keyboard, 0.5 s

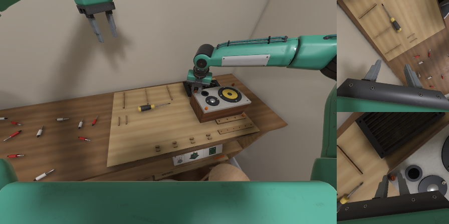R 154 409 491, 6 98 20, 96 0 -26, 23. L -240 152 515, 0 100 0, -50 0 -87, 58. Base. Head 0 50. Camera 539, 0 77 63, 100 0 0

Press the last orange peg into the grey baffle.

R> d1 r12
